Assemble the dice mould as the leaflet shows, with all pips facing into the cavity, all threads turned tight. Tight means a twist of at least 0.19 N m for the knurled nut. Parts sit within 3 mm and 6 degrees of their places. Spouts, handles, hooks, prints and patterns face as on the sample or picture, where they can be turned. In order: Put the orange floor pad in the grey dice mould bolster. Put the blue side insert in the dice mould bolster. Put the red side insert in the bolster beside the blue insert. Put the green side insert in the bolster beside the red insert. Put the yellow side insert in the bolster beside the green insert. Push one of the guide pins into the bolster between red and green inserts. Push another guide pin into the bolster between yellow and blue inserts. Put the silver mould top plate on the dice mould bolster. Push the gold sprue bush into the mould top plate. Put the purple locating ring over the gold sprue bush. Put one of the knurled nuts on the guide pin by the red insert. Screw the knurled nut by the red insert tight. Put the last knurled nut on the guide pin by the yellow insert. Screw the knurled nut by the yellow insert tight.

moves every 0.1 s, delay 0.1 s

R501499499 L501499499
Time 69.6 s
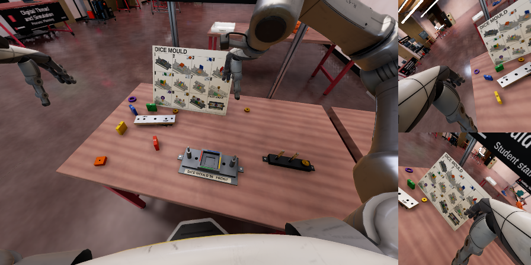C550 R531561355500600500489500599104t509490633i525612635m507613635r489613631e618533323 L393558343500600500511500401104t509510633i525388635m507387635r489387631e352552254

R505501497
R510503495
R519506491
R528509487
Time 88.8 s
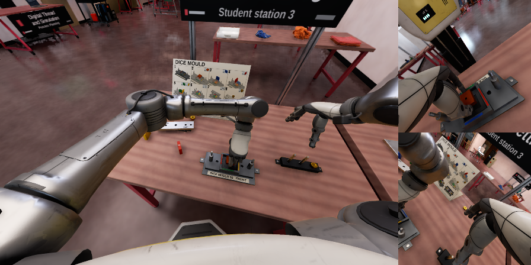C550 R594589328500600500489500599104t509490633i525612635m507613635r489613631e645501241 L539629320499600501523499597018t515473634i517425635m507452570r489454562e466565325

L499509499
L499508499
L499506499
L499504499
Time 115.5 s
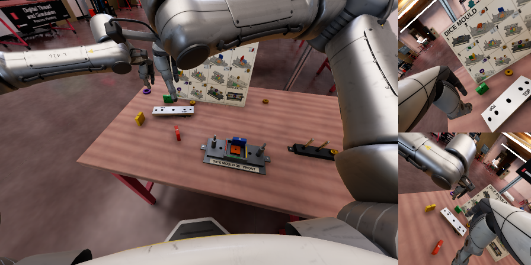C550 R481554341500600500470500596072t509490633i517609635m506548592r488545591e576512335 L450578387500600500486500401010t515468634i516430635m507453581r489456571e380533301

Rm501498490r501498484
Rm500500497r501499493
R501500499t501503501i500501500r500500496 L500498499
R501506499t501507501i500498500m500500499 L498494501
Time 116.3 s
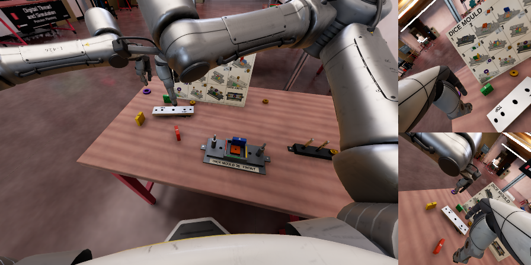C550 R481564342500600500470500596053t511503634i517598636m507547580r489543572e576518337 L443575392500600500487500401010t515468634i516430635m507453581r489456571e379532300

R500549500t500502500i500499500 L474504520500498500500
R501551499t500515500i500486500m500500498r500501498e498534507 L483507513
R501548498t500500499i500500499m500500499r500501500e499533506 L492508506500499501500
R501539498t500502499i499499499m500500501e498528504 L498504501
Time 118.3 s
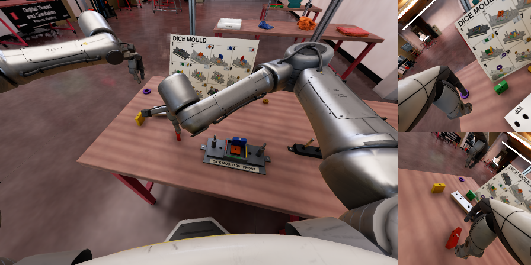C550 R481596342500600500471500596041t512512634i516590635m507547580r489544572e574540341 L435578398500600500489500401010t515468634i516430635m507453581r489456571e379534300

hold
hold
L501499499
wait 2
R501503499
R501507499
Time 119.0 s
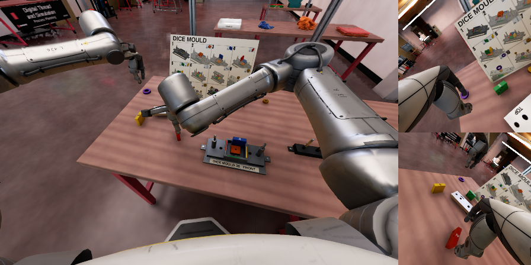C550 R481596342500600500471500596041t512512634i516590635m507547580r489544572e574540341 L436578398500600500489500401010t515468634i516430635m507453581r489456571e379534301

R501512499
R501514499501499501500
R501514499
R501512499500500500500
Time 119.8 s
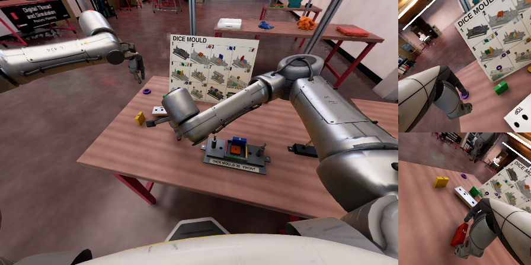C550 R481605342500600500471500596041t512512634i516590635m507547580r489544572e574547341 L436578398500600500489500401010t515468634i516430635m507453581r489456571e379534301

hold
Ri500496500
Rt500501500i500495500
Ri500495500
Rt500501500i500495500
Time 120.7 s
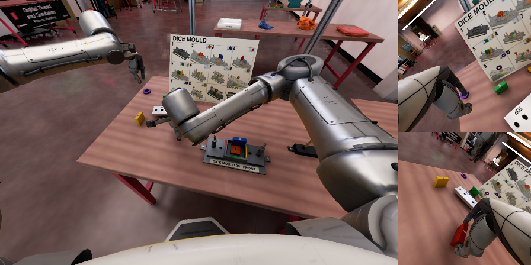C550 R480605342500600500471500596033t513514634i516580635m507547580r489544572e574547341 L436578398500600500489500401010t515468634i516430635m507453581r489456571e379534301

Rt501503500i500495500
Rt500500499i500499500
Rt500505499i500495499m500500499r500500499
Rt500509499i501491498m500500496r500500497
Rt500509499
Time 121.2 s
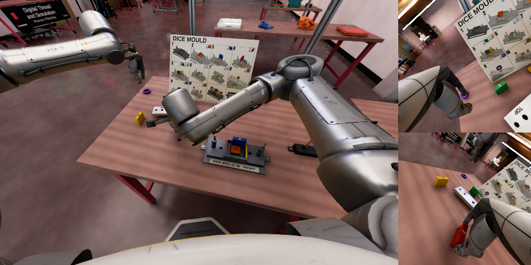C550 R480605342500600500471500596032t513514634i516578635m507547579r489544571e574547341 L436578398500600500489500401010t515468634i516430635m507453581r489456571e379534301

Rt501511499i501490498m500500497r500500497
Rt501510499m500500497r500500497
Rt501510499m500500497r500500497
Rt501510499m500500497r500500497
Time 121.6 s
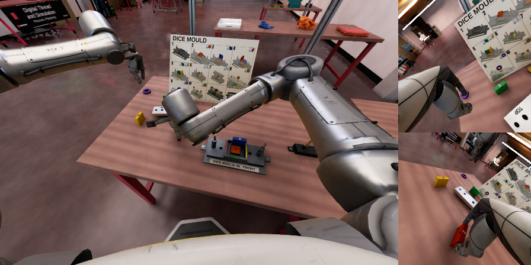C550 R480605342500600500471500596031t513515634i517577635m507547575r489544567e574547341 L436578398500600500489500401010t515468634i516430635m507453581r489456571e379534301

R501497499t501510499m500500497r500501497
R501493499t500510499m500500497r500501497
R501487499500497500500t500510499m500500497r500501497e505489500
R501483499500491500500t500510499m500501497r500501497e510484498
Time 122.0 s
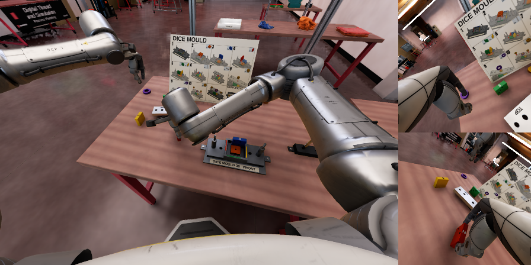C550 R480604342500600500470500596031t513515634i517577635m507547571r489545563e575545341 L436578398500600500489500401010t515468634i516430635m507453581r489456571e379534301

R502479499500486500500t500510499 Le503499503
R503476498500482500500t500510499m500501498r500501499
R505473497500479501500t500510499
R507474497500478501500t500510499
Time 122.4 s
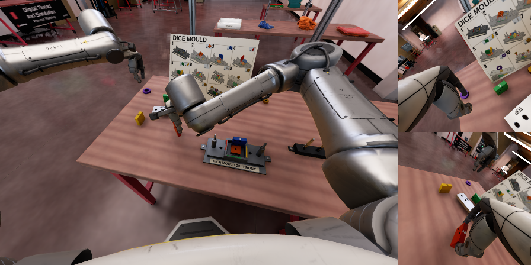C550 R481595341500600500451500587031t513515634i516577635m507548568r489546560e583538339 L436578398500600500489500401010t515468634i516430635m507453581r489456571e379533301

R509473497500476500500t500510499
R510475496500475500500t500510499
R513476494500474501500t500510499
R516478493500473501500t500510499
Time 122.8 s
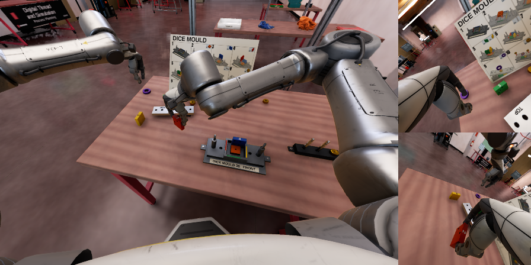C550 R484586340500600500427500568031t513515634i516577635m507548567r489546560e591532336 L436578398500600500489500401010t515468634i516430635m507453581r489456571e379533300

R520481492500472500500t500510499
R522485492499472499500t500510499
R523488491499472500500t500510499
R524490490499471500500t500510499
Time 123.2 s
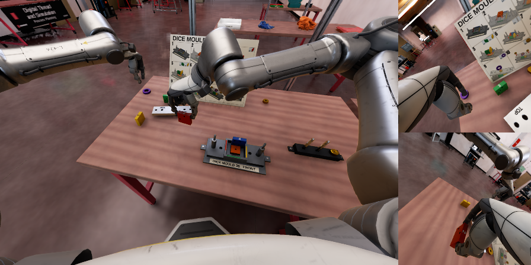C550 R491578338500600501406500534031t513515634i516577635m507548567r489546560e604525329 L436578398500600500489500401010t515468634i516430635m507453581r489456571e379533301

R525494490500470500500t500510499
R525497490500470500500t500510499
R525499489499471499500t500510499
R526500489499471499500t500510499
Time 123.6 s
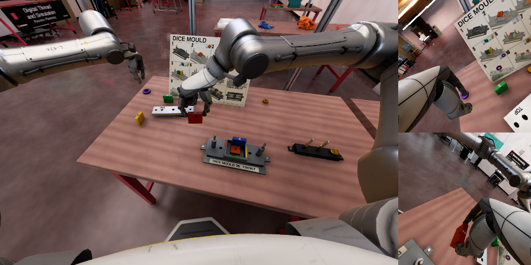C550 R502575334499600502401499487031t513515634i516577635m507548567r489546560e614524323 L436578398500600500489500401010t515468634i516430635m507453581r489456571e379533301

R526500489499470499500t500510499
R526500489499470499500t500510499e502510501
R525500489499471498500t500510499
R525501489499472498500t500510499
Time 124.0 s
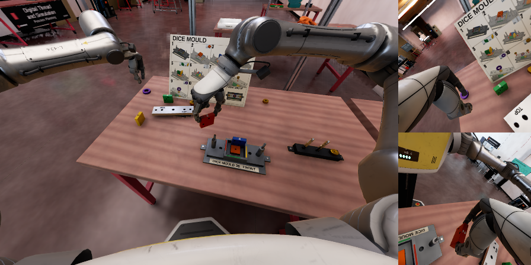C550 R513576330498600501415499448031t513515634i516577635m507548567r489546560e617528322 L436578398500600500489500401010t515468634i516430635m507453581r489456571e379533300

R525502489499473498500t500510499
R526504489499473498500t500510499
R525506489499474498500t500510499
R524508490499475499500t500510499e499507502
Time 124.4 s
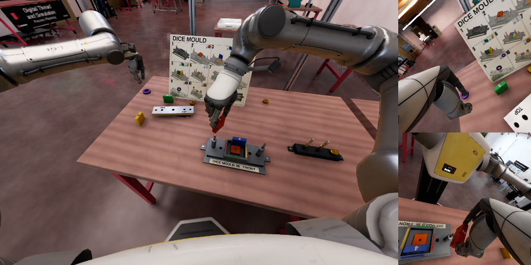C550 R523577326499600501441500419031t513515634i516577635m507548567r489546560e618532322 L436578398500600500489500401010t515468634i516430635m507453581r489456571e379533301

R522510491499477499500t500510499
R519513492500480498500t500510499
R515515493500483498500t500510499
R510514495500487498500t500510499
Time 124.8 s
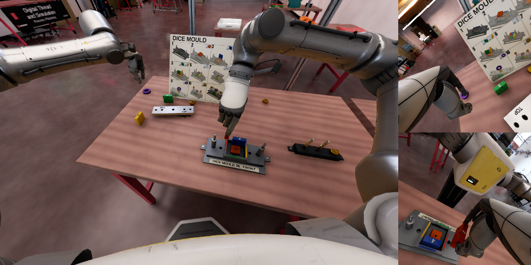C550 R531580323498600500465500406031t513515634i516577635m507548567r489546560e618534322 L436578398500600500489500401010t515468634i516430635m507453581r489456571e379533301

R505511497500491499500t500510499
R502507498500495499500t500510499
R501504499t500510499
R500502499t500510499
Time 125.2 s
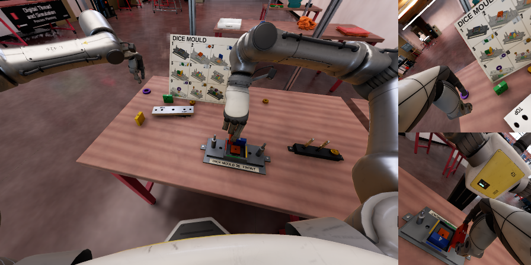C550 R533586322499600500479500402031t513515634i516577635m507548567r489546560e618537323 L436578398500600500489500401010t515468634i516430635m507453581r489456571e379533301

Rt500510499
Rt500510499
Rt500510499
Rt500510499
Rt500510499
Rt500510499
Rt500510499
Rt499510499
Rt499510499
Rt499510499
Rt499510499
R499499499t499510499
Rt499510499
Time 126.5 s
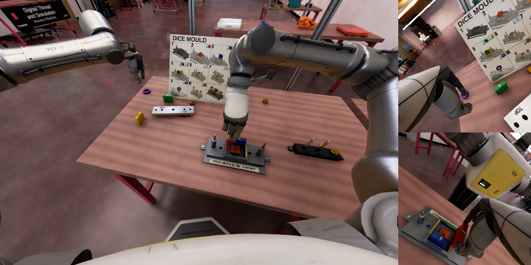C550 R533586322500600500479500402031t513515634i516577635m507548567r489546560e617538324 L436578398500600500489500401010t515468634i516430635m507453581r489456571e379533301

Rt499510499
Rt499510499
Rt499510499
Rt499510499
Rt499510499
Rt499510499
Rt499510499
Rt499510499
Rt499510499
R500500498499500501500t499510499
R501502498t499510499
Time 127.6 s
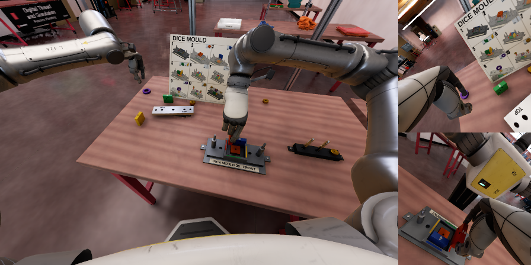C550 R533586322499600500479500402031t513515634i516577635m507548567r489546560e617538324 L436578398500600500489500401010t515468634i516430635m507453581r489456571e379533301

R501503499499500501500t499510499
R500505499t499510499
R500508499t499510499
R500510498t499510499
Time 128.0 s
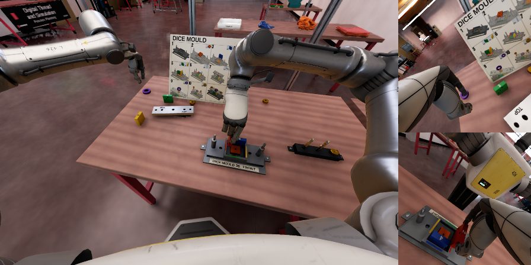C550 R533588322498600499479498402031t513515634i516577635m507548567r489546560e617539324 L436578398500600500489500401010t515468634i516430635m507453581r489456571e379533301

R501511498t499510499
R501512499t499510499
R502512499t499510499
R501510499t499510499
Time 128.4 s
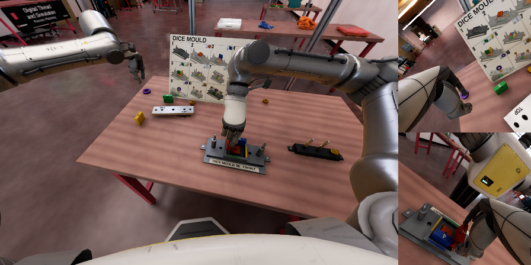C550 R533594322499600499479498402031t513515634i516577635m507548567r489546560e618542324 L436578398500600500489500401010t515468634i516430635m507453581r489456571e379533301

R501508499t499510499
R500508499t499510499e498503502
R500508499t499510499i501490498
R500507500t499510499
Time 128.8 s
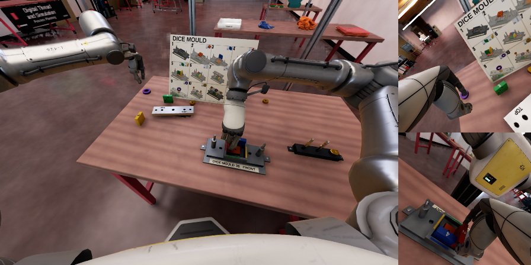C550 R534598322499600499479498402031t513515634i516577635m507548567r489546560e618545323 L436578398500600500489500401010t515468634i516430635m507453581r489456571e379534301

R501506500t499510499
R501504500t499510499
R500503499t499510499
Rt499510499
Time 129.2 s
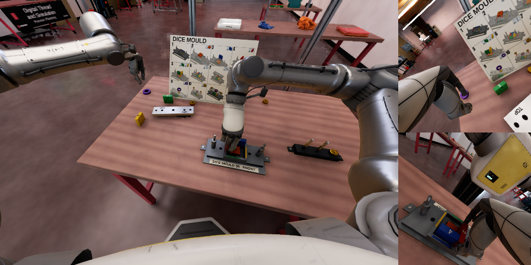C550 R534601322499600499479498402031t513515634i516577635m507548567r489546560e618546323 L436579398500600500489500401010t515468634i516430635m507453581r489456571e379534301

R500500499t499510499
Rt499510499
Rt499508500i501492499
Rt499503500i500497500
Rt500499500i500501500
hold
Rt500499500
R500500499t500499500i500501500
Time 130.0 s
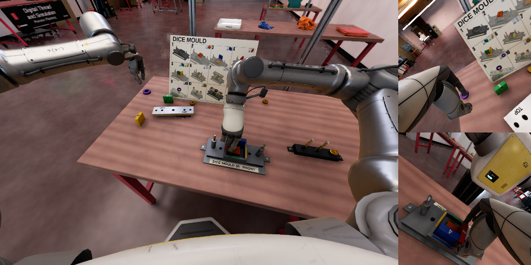C550 R534601322499600499479498402034t512513634i516579635m507548567r489546560e618547323 L436579398500600500489500401010t515468634i516430635m507453581r489456571e379534301

Rt500497500i500503500
Rt499496500i500505500
Rt500498500i500505500m500499503r500499503
Rt500501500i500505500m500499507r500499506
Rt500502500i500504500m500499509r500499506 L501499499t500502500i500498500
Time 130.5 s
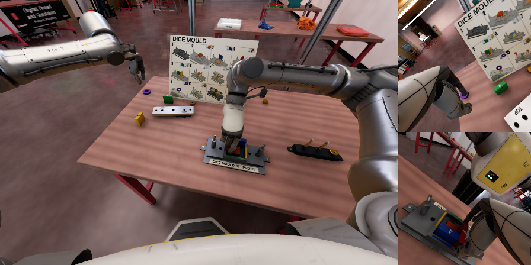C550 R534601322499600499479498402039t512510634i516583635m507548568r489546561e618547323 L436579398500600500489500401010t515468634i516430635m507453581r489456571e379534301

R500495499t501503500m500499507r500499506 L506502500
R500490499500501500500m500500505r500498505 L513506501500499500500i500498500
R503483499500503500500m500500503 L523511503500498500500
R507478500500506500500t500501500 L531515505500498500500
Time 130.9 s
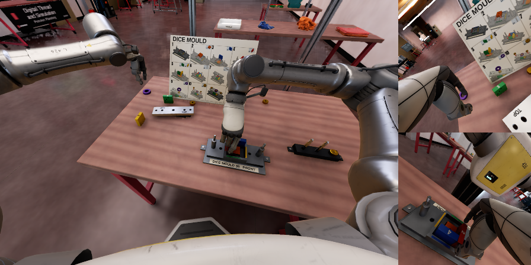C550 R534599322498600499479498402037t512513634i516587635m507546578r489544569e618546323 L438580399500600500490500401013t515470634i517429635m507453581r489456571e381534302

R517477501500513500500 L538520507500498500500
R527479501500519500500m500500501r500500501 L540522508500497501500
R534482502500524500500 L535522506
R537485502500526500500e537479456 L526519503501498500500
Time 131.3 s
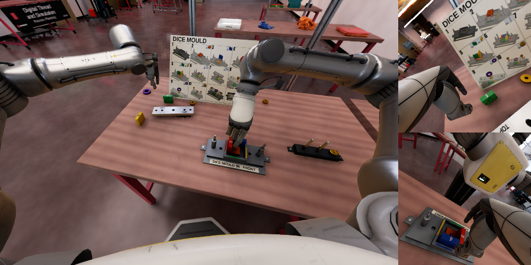C550 R540591323498600499462499407037t513514634i516587635m507547580r489543571e627540316 L453588402500600499493499400013t515470634i517428635m507453581r489456571e390540310

R537486502500528499500 L514516501e512509508
R536487502500529499500 L507512500
R536488502500530500500 L502506500
R537489503500531500500 L500505499
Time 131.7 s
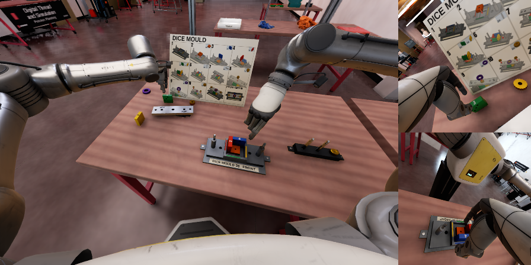C550 R557584324499600500425499434037t513514634i516587635m507547580r489543571e645528290 L460594403500600500495500400013t515470634i517428635m507453581r489456571e395543314

R538488503500531499500
R537488502499530499500
R537488502500529499500
R537490503500528499500
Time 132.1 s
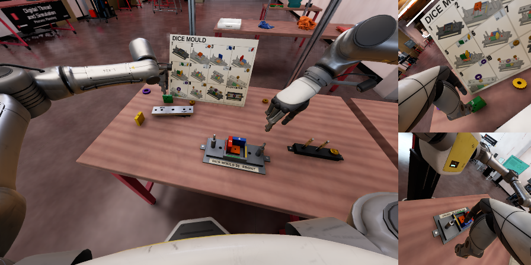C550 R573579326499600500404499472037t513514634i516587635m507547580r489543571e651519267 L460595404500600500495500400013t515470634i517428635m507453581r489456571e395544314

R536491503500526499500
R534493503500523500500
R529497502500519500500
R524501501500514499500
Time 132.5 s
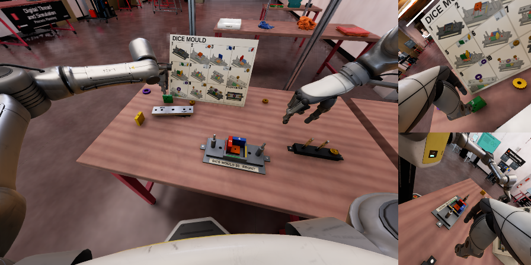C550 R586576328499600500400499505037t513514634i516587635m507547580r489543571e652514254 L460595404500600500495500400013t515470634i517428635m507453581r489456571e395544314

R515503500500509499500
R507504500
R502503499
R500501499
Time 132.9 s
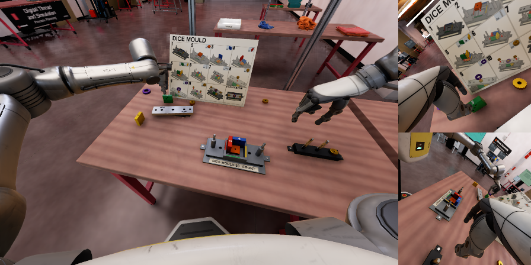C550 R594578329499600500402499519037t513514634i516587635m507547580r489543571e651512248 L460595404500600500495500400013t515470634i517428635m507453581r489456571e395544314

hold
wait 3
R498499499
L498499499
hold
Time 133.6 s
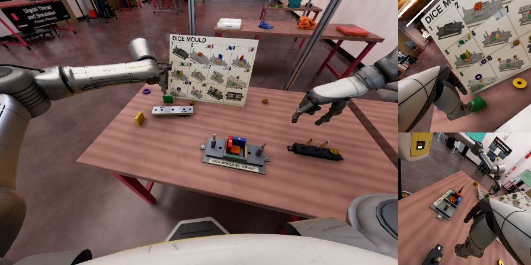C550 R594578329500600500402500519037t513514634i516587635m507547580r489543571e651512248 L460595404500600500495500400013t515470634i517428635m507453581r489456571e395544314

hold
hold
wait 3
L499503498
L499508498500499500500
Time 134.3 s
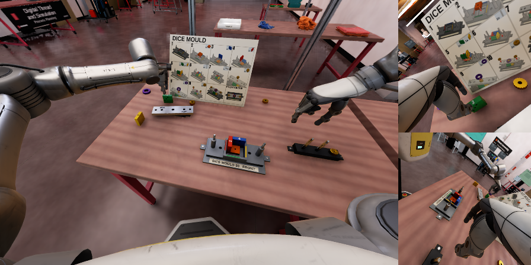C550 R594578329500600500402500519037t513514634i516587635m507547580r489543571e651512248 L460596404500600500495500400013t515470634i517428635m507453581r489456571e394544314

L499512499
L499514499
L499514499
L499512498
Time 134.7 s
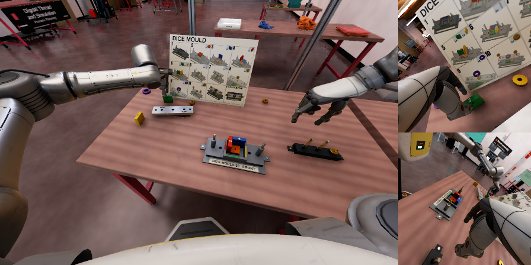C550 R594578329500600500402500519037t513514634i516587635m507547580r489543571e651512248 L460601404500600500496500400013t515470634i517428635m507453581r489456571e395546314

L499508499
L499506499
L499503499
hold
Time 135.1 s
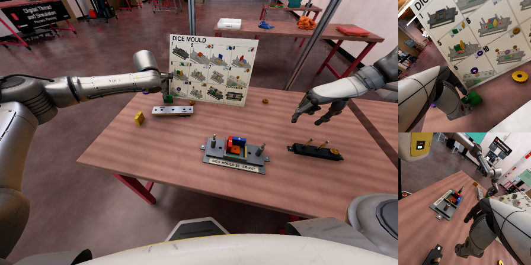C550 R594578329500600500402500519037t513514634i516587635m507547580r489543571e651512248 L460605404500600500496500400013t515470634i517428635m507453581r489456571e395549314

hold
Lt500498500i500503500
Lt501496501i500505500
Li500505500
Lt500496500i500505500
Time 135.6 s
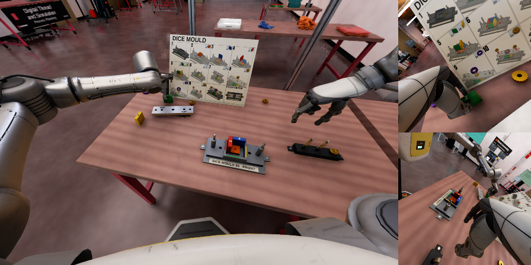C550 R594578329500600500402500519037t513514634i516587635m507547580r489543571e651512248 L460605404500600500496500400008t516467635i517433636m507453581r489456571e395549314

Lt501495500i501505500
Lt501495500i501505500
Lt501495500i501505500
Lt500497499i500504499m500500499
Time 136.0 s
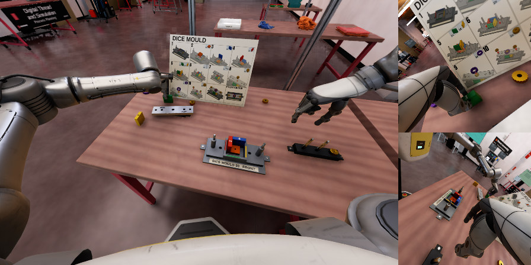C550 R594578329500600500402500519037t513514634i516587635m507547580r489543571e651512248 L460605404500600500496500400003t516464635i517436636m507453581r489456571e395549314

Lt501493497i501508497m500500496r500500497
Lt501493497i501507497
Lt501490498i501508498m500500496r500500497
Lt501491498i501508498m500500497r500500497
